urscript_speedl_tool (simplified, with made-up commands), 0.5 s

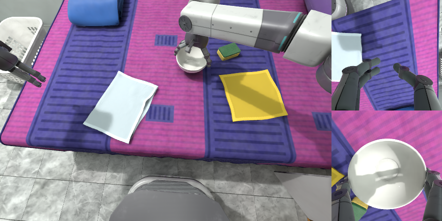R 106 529 449, 0 100 0, -87 0 49, 126, tips 0 -81 141, 12 81 141, -12 81 142. L -475 404 269, 0 100 0, -93 0 38, 28, tips 0 23 145, 12 -22 146, -12 -22 146. Camera 597, -3 94 34, 100 3 0

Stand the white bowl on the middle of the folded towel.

right: speedl(in_tool([0.001, 0.001, -0.043, 0.00, 0.00, 0.00]), a=5)
right: rq_move(0)
right: set_thumb([0.000, 0.000, 0.000])
right: set_index([0.000, 0.000, 0.000])
right: set_middle([0.000, 0.000, 0.000])
left: speedl(in_tool([0.000, -0.001, -0.001, 0.00, 0.00, 0.00]), a=5)
left: rq_move(198)
left: set_thumb([0.000, 0.000, 0.000])
left: set_index([0.000, 0.000, 0.000])
left: set_middle([0.000, 0.000, 0.000])
